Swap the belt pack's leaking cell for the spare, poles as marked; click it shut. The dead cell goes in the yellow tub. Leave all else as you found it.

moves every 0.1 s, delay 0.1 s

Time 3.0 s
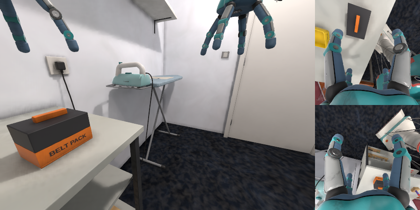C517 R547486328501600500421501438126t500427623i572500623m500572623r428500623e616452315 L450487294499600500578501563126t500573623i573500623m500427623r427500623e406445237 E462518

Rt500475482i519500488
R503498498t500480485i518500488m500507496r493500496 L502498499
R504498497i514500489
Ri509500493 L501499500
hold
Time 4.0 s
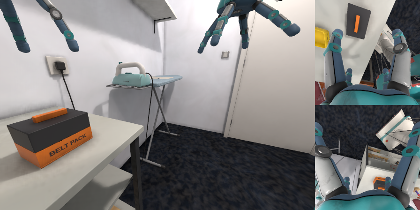C517 R548486328501600500421501438126t500402605i599500606m500584617r416500617e616452316 L450487294499600500578501563126t500573623i573500623m500427623r427500623e406445237 E462518

R500500499500499500500 Lt500496500i496500500m500504500r504500500
R499504499500495500500 L500500500500497500500t500488500i488500500m500512500r512500500
R499510500499488500500 L499502502500494500500t500488500i488500500m500512500r512500500
R498520500499478501500 L498506504500489500500t500490500i489500500m500511500r511500500
R495528500498470502500 L496509505500485500500t500493500i489500500m500511500r511500500
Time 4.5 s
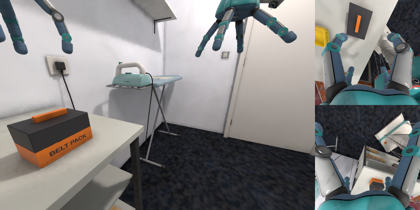C517 R547490328501600499430500428126t500402605i599500606m500584617r416500617e616453316 L450488294499600500574501567109t500561623i561500624m500439624r439500624e406446237 E462518

R492532501496465503500 L495511506500482500500t500495500i489500500m500511500r511500500
R489532502495463504500e498507506 L496511506500481500500t500495500i489500500m500511500r511500500
R485527502495465506500e493522515 L496510506500483500500t500495500i489500500m500511500r511500500
R481521502495468507500 L496508506500484500500t500493500i489500500m500511500r511500500
R477517502495469507500 L496508506500484500500t500492500i488500500m500512500r512500500
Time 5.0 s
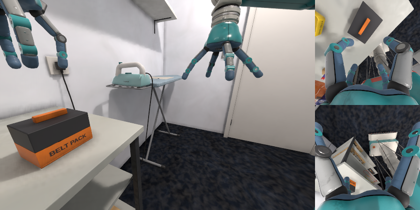C517 R541507328496599490488489401126t500402605i599500606m500584617r416500617e614460320 L447494298500600500548501587086t500553624i546500624m500454624r454500624e406448238 E462518

R472514502494467508500 L496510506500483500500t500491500i488500500m500512500r512500500
R468509503493465511500e471537522 L496511506500482500500t500491500i488500500m500512500r512500500
R466504504493464513500e469523519 L496511506500481500500t500491500i494500500m500506500r507500500
R466500503493465515500e469520516 L495511506500481500500t500488500i494500500m500506500r506500500
R466498503493466516500e470515514 L495511506500481500500t500487500i496500500m500504500r504500500
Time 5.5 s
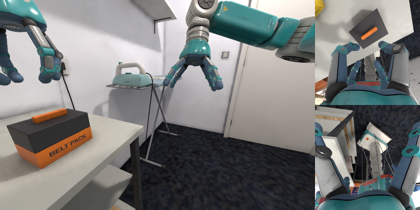C517 R524513330489595472552481417126t500402605i599500606m500584617r416500617e600480333 L445501301500600499516501599058t500540624i532500624m500468624r468500624e406450240 E462518

R466498503494467518500e470513512 L496510507501481500500t500496499i491500498m500509498r508500498
R466498503495467519500e469516510 L496510506500481500500t500486495i476500491m500524491r523500491
R466498503495468521500e469511509 L496510506500482500500t500495498i494500498m500506498r506500498
R466498503496469522500e470511507 L496510506500482501500t500487496i488500495m500512495r512500495
R466499503496470524500e468516505 L496510505500484501500t500503502i512500504m500488504r488500504
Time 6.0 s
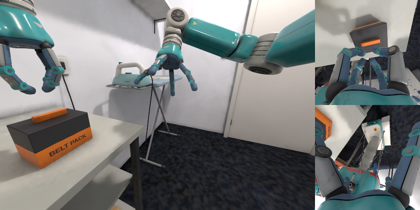C517 R505512331481585451594501465126t500402605i599500606m500584617r416500617e582488339 L442507305500600500481500598027t500524621i516500619m500484619r483500619e407453241 E462518

R466499504497471525500e466517503 L497507505500487500500
R466499503498472526500e468508503 L497505503500490500500
R465498503498473528500e468507501 L499502501500493500500
R466498503499474529500 L500500500
R465499503500475530500 L501499500501499500500
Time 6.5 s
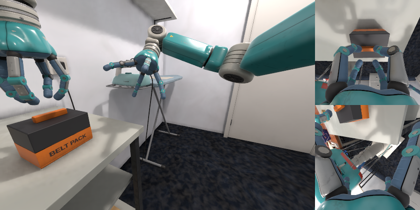C517 R485512333474570434588546514126t500402605i599500606m500584617r416500617e564495341 L440511307500600499461500592040t500527623i527500623m500473623r473500623e408455242 E462518

R465499503501476530500 L500499500
R465498503501477531500 L500498499500500500500
R465498503502478533500
R465499503502480533500
R465500502503481534500
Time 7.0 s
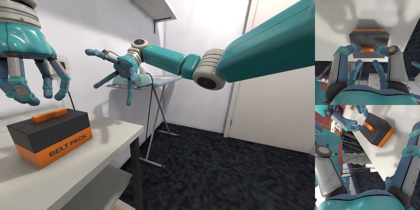C517 R466512334469554422535583543126t500402605i599500606m500584617r416500617e543499338 L440511307500600500461500592041t500527623i527500623m500473623r472500623e408455242 E462518

R465501500503483535500
R470507494503485534500
R479515487504487533500
R487519483504489531500
R491519482503491526500
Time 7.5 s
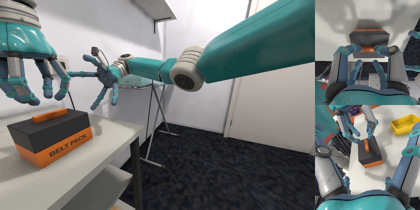C517 R450517331465537414467581548126t500402605i599500606m500584617r416500617e525498331 L440511307500600500461500592041t500527623i527500623m500473623r472500623e408455242 E462518

R493515485502493520500
R496510490502495513500
R499505494501498507500
hold
hold
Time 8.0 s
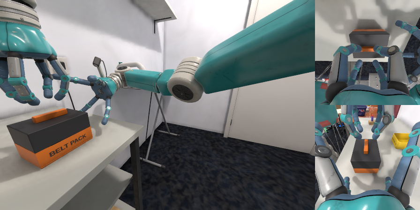C517 R447524325464529411442568546126t500402605i599500606m500584617r416500617e523505327 L440511307500600500461500592041t500527623i527500623m500473623r472500623e408455242 E462518

hold
hold
hold
R501498499 L501498499
R501497499 L501497499
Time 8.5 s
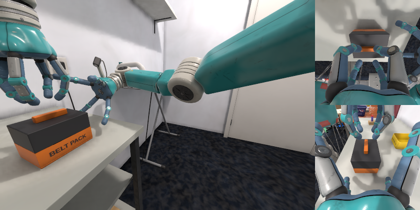C517 R447523325464529411442568546126t500402605i599500606m500584617r416500617e523505327 L440511307500600500461500592041t500527623i527500623m500473623r472500623e408455242 E462518

hold
L501498499
hold
hold
R501502497 L502501500
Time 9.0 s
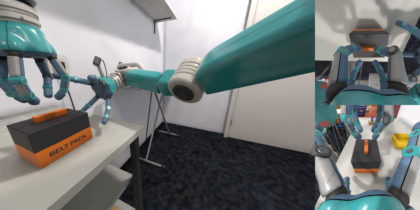C517 R448523325464529411442568546126t500402605i599500606m500584617r416500617e523505327 L441511307500600500461500592041t500527623i527500623m500473623r472500623e408455242 E462518

R500506494 L504505501
R499511489 L505511501
R497513485 L503515501
R496509483 L502516500
R495503484 L501514499
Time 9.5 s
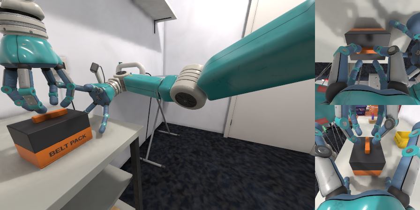C517 R447528320464529411442568546126t500402605i599500606m500584617r416500617e525510325 L442516308500600500461500592041t500527623i527500623m500473623r472500623e409457243 E462518

R496501488 L501509499
R497500492 L500504499
R499499496 L500501499
hold
hold
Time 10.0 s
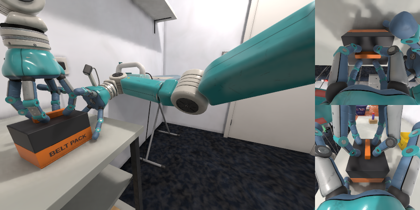C517 R445529315464529411442568546126t500402605i599500606m500584617r416500617e525513324 L442520308500600500461500592041t500527623i527500623m500473623r472500623e408460244 E462518

Rm500494503r506500503
Rm500489505r511500505
Rm500486506r514500506
Rm500487505r513500505
Rm500489503r511500503
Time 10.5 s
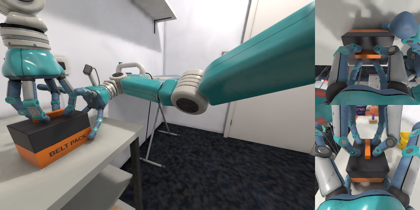C517 R445529315464529411442568546126t500402605i599500606m500573622r427500622e525513324 L442520308500600500461500592041t500527623i527500623m500473623r472500623e408460244 E462518

Rm500492502r508500502
Rm500492501r508500501
Rm500491501r509500501
Rm500490501r510500501
Rm500487502r513500502
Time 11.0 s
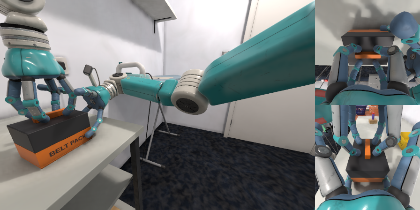C517 R445529315464529411442568546126t500402605i599500606m500566623r434500623e525513324 L442520308500600500461500592041t500527623i527500623m500473623r472500623e408460244 E462518

Rm500484502r516500502
Rm500481503r520500503
hold
hold
hold
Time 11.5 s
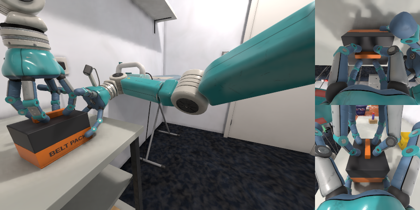C517 R445529315464529411442568546126t500402605i599500606m500565623r435500623e525513324 L442520308500600500461500592041t500527623i527500623m500473623r472500623e408460244 E462518

R501496499
hold
hold
hold
R500500500 L501499500t500493500i492500500m500508500r508500500
